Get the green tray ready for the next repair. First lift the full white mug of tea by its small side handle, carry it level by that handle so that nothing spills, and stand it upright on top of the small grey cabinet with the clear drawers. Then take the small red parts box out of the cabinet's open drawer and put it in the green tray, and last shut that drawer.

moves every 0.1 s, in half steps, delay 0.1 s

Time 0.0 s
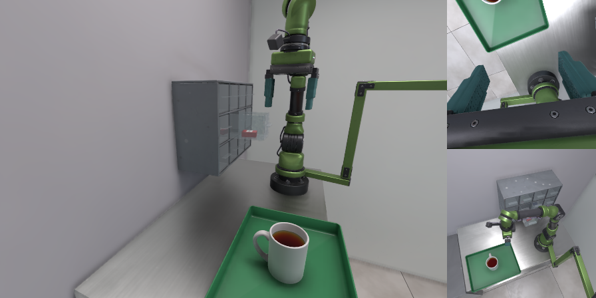C517 R542513380497600499417498555094e572480448

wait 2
R499506497501496498500
R496514492502488494500
R495522488502482492500
R493528483501474490500
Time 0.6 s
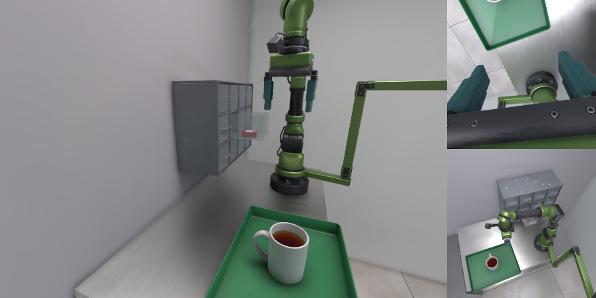C517 R542516378501600500413500549094e571481446

R492536479500468485500
R489544475499462483500
R488552471498458480500e487510462
R487558469494454479500e486512458
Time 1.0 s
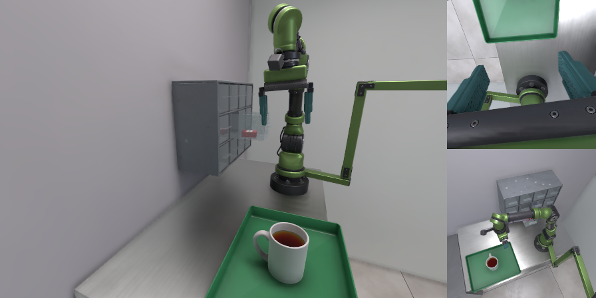C517 R540524374511599502404511526094e568482442

R488562467490452478500e482514457
R483566469488450479500e481518456
R483570467483448480500e481520454
R483572467479448481500e481524454
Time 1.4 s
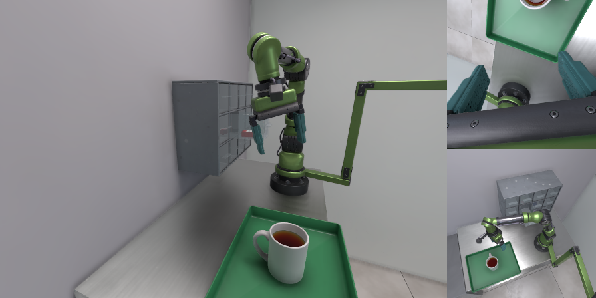C517 R536541365529596501406529483094e563486429

R481574469476450482500e482526452
R478576472475452486500e482528452
R475574473472454489500e483530455
R474572475471458491500e484532457
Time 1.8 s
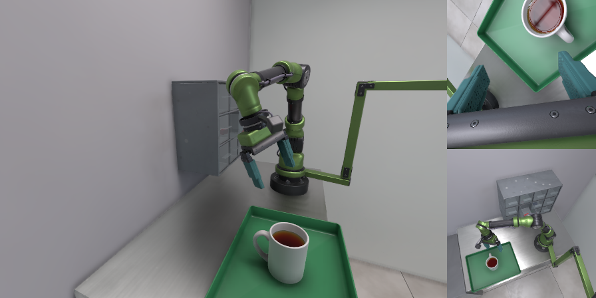C517 R531557359540591497423532445094e559493418

R473570479470460495500e486532460
R473568481472462497500e489532463
R473562485473466500500e490532465
R475556488474470502500e493528470
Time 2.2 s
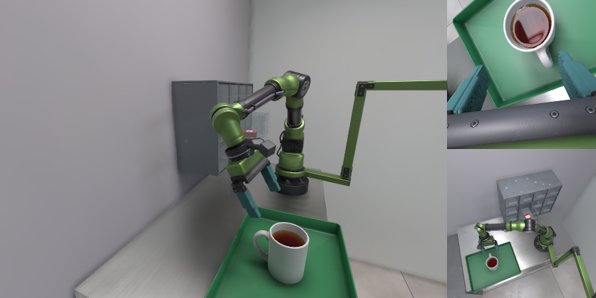C517 R526571355545589491441522422094e556498412

R476550490477474505500e493526475
R477544493481478507500e495524477
R478536495484482505500e495520482
R484526497488486505500e496516486
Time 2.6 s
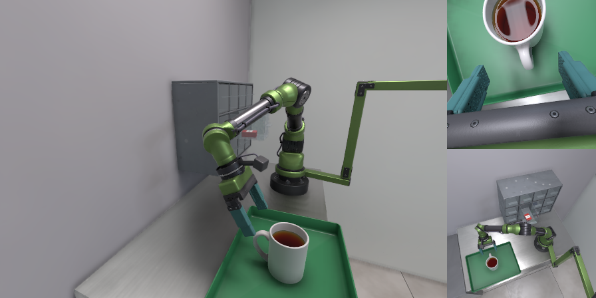C517 R520582353544588484458505409094e554505405

R488518498492490504500e499510491
R494510498495494503500e499506496
R498504499
hold
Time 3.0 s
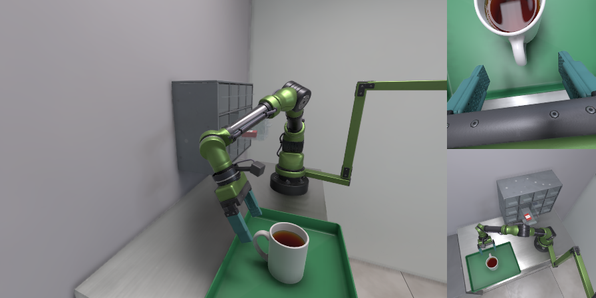C517 R519585353544588483463500407094e554507403

hold
R503506499500500500460
R507516498500500500460
R518532495500500500460
R525544493
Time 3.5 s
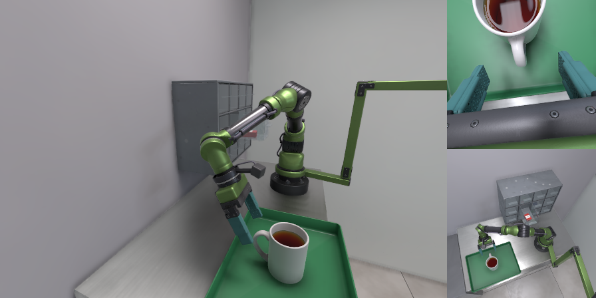C517 R519586352544588483463500407094e554507403

R525546493500502500460
R521544494500502500466
R519536493
R514528494
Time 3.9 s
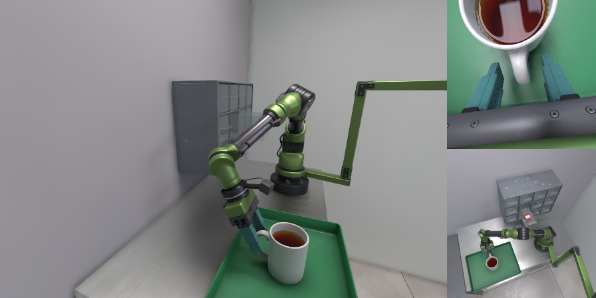C517 R524596351544588482462500407046e557510400

R508518496
R505510497
hold
R500502500
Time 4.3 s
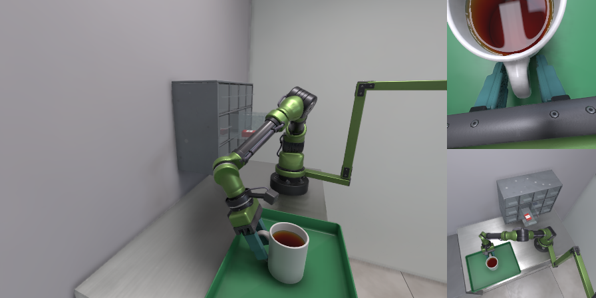C517 R527601350543588482462500407040e557511399

R499500502500500500460
R500500500
hold
hold
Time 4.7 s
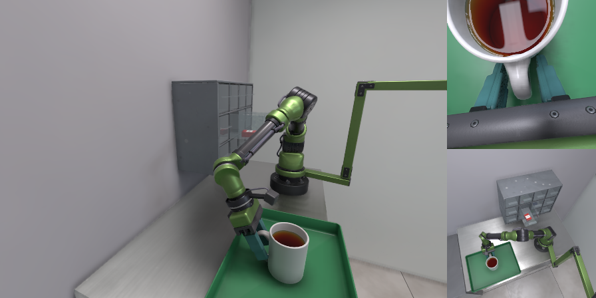C517 R527601350543588482462500407040e557511399

hold
hold
hold
hold
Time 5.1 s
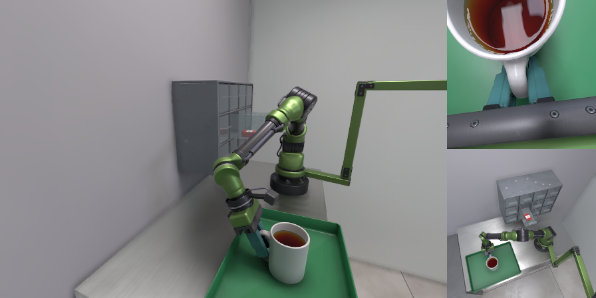C517 R527601350543588482462500407020e557511399

R500496500
R500492500
R500484500
R500478500
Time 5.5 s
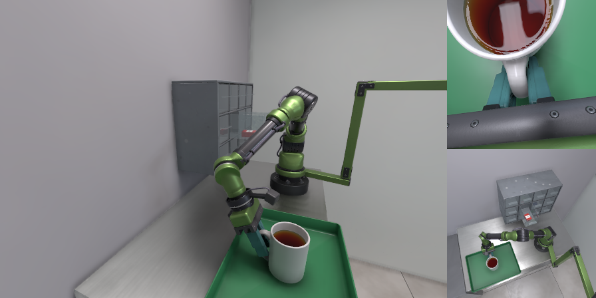C517 R527600350543589483462500407020e558511399

R500480500
R498484499
hold
R500496500499500497500
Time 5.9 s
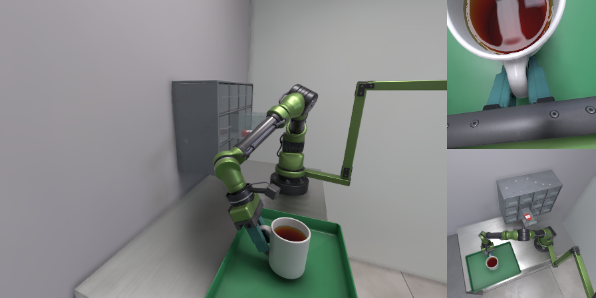C517 R527597350543589483462500407020e558509400

hold
hold
R501494503499504497500
R500488506499510497500
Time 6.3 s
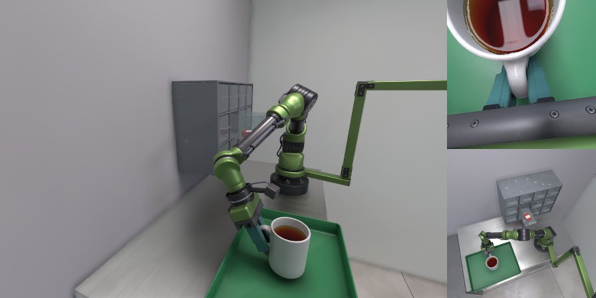C517 R527597350543589482462500407020e558509400

R501476515499518497500
R500462525499526497500
R500440534501528498500e530454537
R497422541501530498500
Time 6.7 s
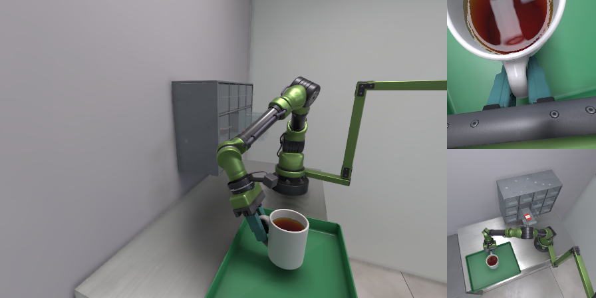C517 R527591355540588475448500415020e561504404

R498410546499530497500
R497402549499530497500
R497400549501530498500
R497400547501530498500
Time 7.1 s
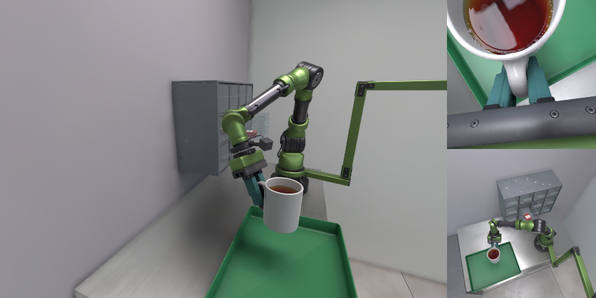C517 R526571365533588467429500429020e568491418

R499398548499530497500
R499396548499530497500
R500396546501530498500
R500398544501530498500
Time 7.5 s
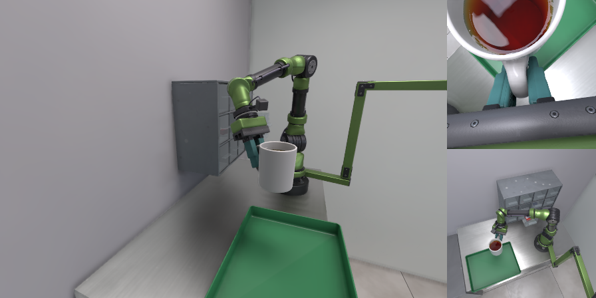C517 R526549375525588461415500447020e572482440

R499398544498532499500
R499396544498532499500
R499396544498530499500
R501396542498530499500
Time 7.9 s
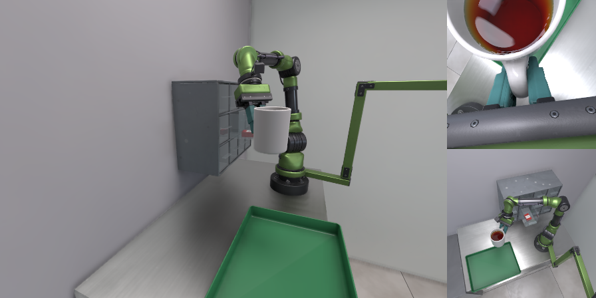C517 R526527385515589456405501469020e568480467

R502396540498530499500e504510547
R500396540498530499500e504508533
R500396538498530499500
R500396538498530499500
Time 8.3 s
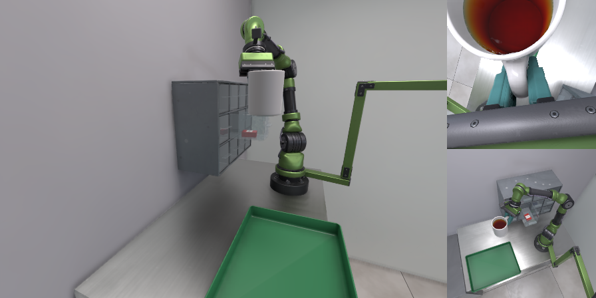C517 R526506395505589454400501492020e569482478

R497400541497530501500
R492406546497530501500
R481420553499530502500
R470438560500530500500
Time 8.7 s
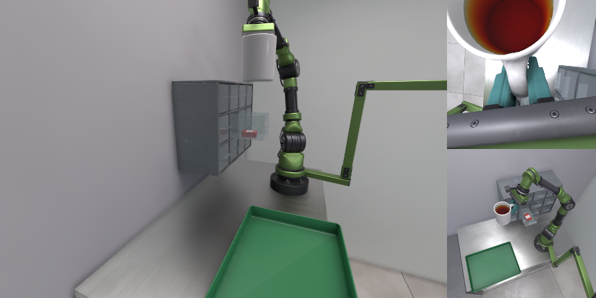C517 R524483407492589454402501518020e572481475

R463460564498530499500
R458476566497532501500e502502513
R454488565499532502500e502504520
R455496563499530502500
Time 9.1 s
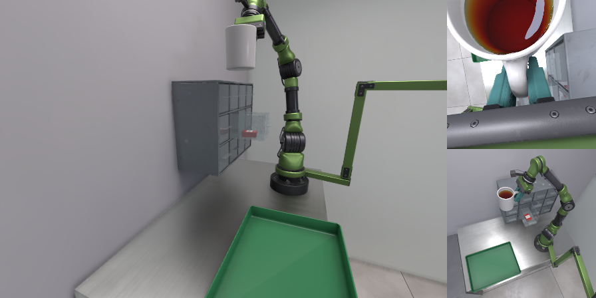C517 R515478421482589457409501541020e572482476

R453498563499530502500
R453498563499530502500
R453498561499530502500
R454498559499530502500
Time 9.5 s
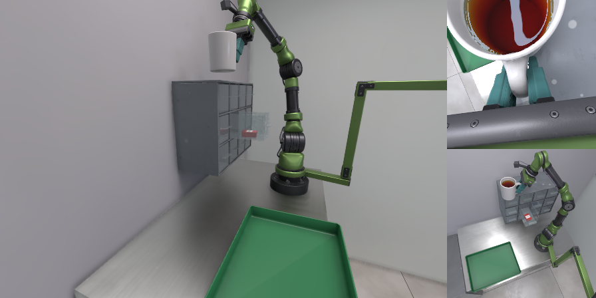C517 R506478433473589463419501559020e573482476

R455500555497530501500
R456500551497530501500e496500499
R466498541499530502500
R476496528500528500500
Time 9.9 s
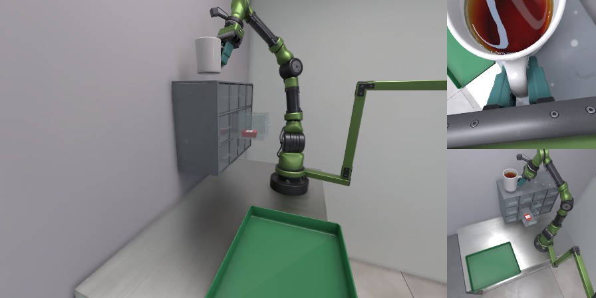C517 R496479446465589471438501578020e572481474

R486496517499520502500
R494498506499512502500
hold
hold
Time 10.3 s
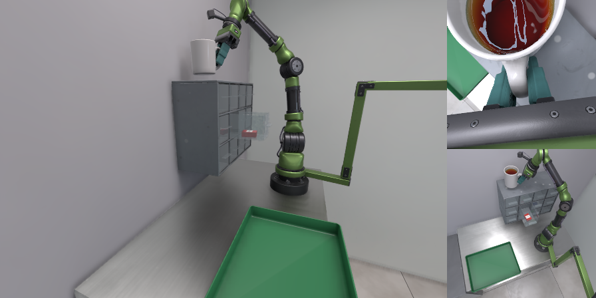C517 R494479448462589475447501585020e572481472

R500496500499500504500
hold
R500496500499500504500
hold
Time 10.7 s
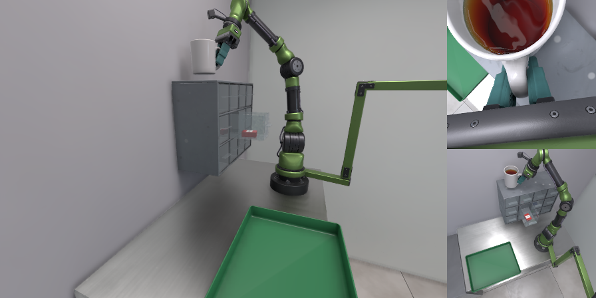C517 R494479448461589475447500585020e572481473

hold
R500500500
R500506500
R498512499
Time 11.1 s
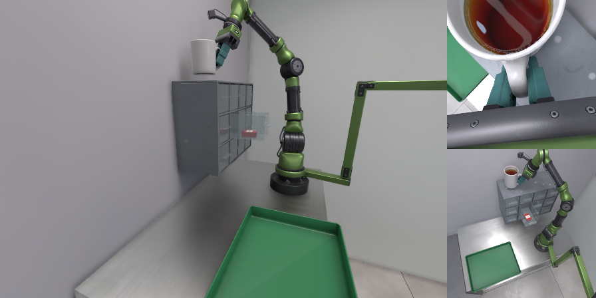C517 R494480448461588475446500584020e573481474

R498514499
R500514500
R502510501
R499506502
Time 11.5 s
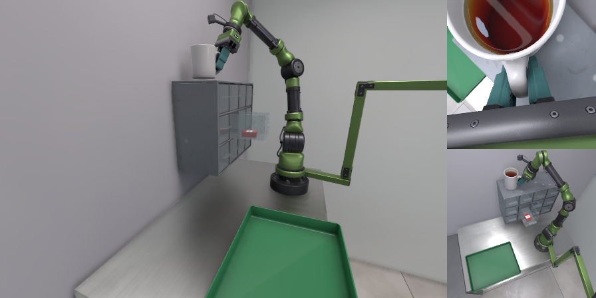C517 R494483448461588475446500584020e574482477

R499504502
hold
hold
hold
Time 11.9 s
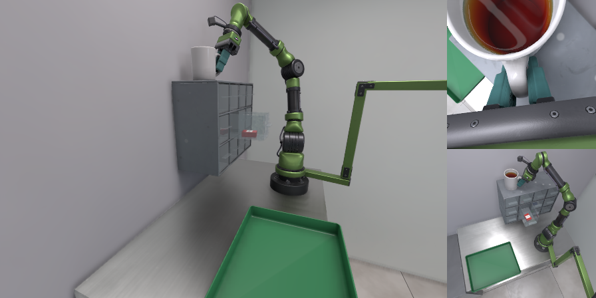C517 R494485448461588475447500585020e575482478

R500498500
R500500500
R500502500
R500502500
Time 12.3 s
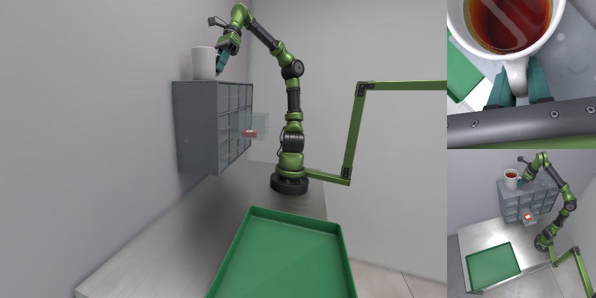C517 R494485448460588475446500584020e575482479

hold
hold
R498504499501500498522
hold
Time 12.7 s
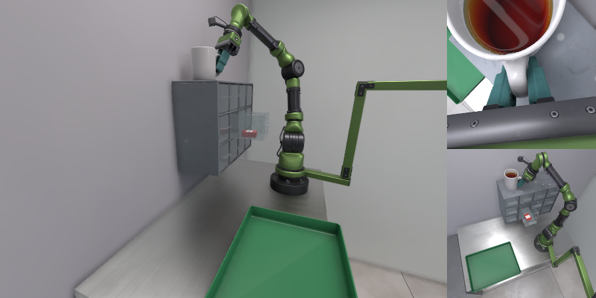C517 R494485448460588475446500584020e576482479

hold
hold
hold
hold
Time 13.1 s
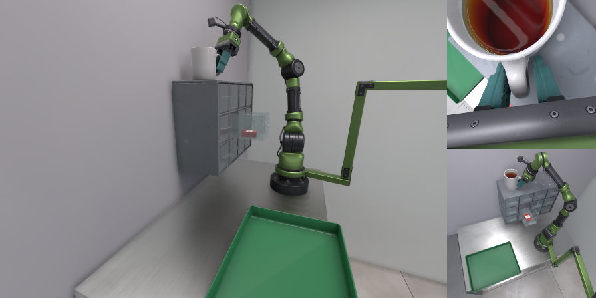C517 R494485448461588475446500584041e575482479

hold
hold
hold
hold
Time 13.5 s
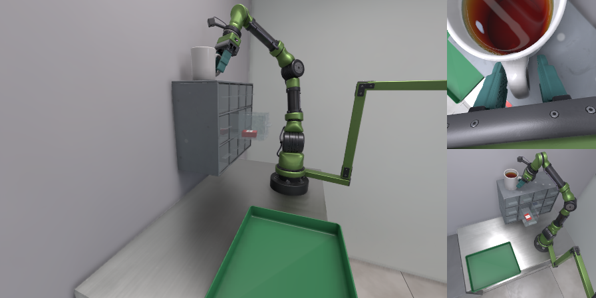C517 R494485448461588475446500584042e575482479

R509498505
R520496511
R535494522500498500500
R549494524503496499526
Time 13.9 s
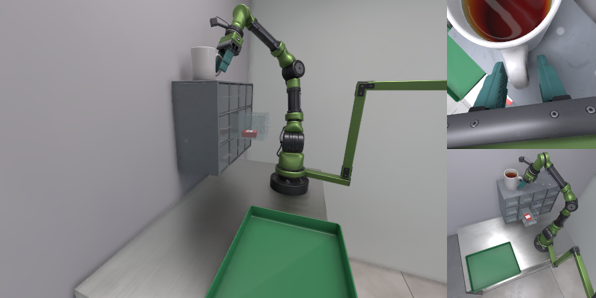C517 R497485450461588475446500584042e577483480

R555500513506488494500
R556508495512478489500e509504511
R569520480515472486500e510506514
R581528471518470485500e520508517
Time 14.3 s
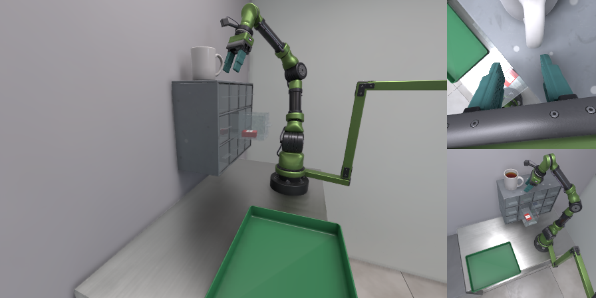C517 R509485451468592476436498577057e581484485

R586536469517470487500
R581544469517470487500
R562560478518470489500
R537574489520470490500e505514529
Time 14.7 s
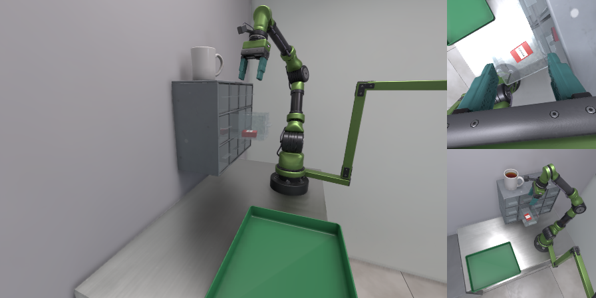C517 R527494445482597483420496560068e586487489

R513586498520470492500e495512528
R496590505519470493500e491510522
R491580508519470493500e489506513
R491562508518474495500e490500505
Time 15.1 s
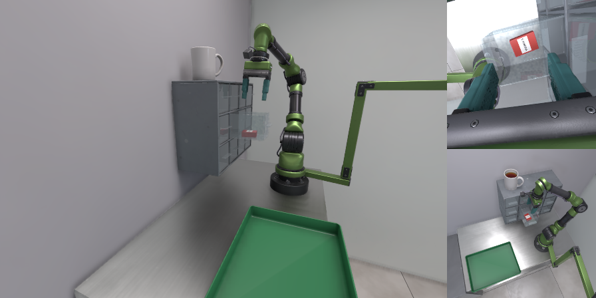C517 R529513445490599495408493539068e586490495

R494538506513480498500
R497520503509488499500
hold
hold
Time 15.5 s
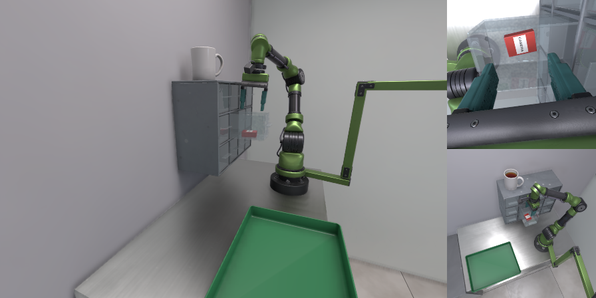C517 R528521446492600503404492526068e585490496

hold
R499510502500500500503
R497522501
R496542501
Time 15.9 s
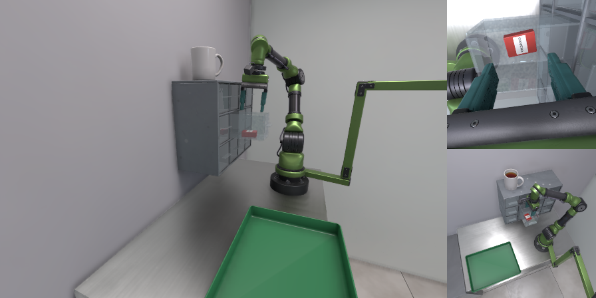C517 R528523446492600503404492526068e585490496

R494558500e496510520
R496556501e494510519
R498546499500498500500
R498542499
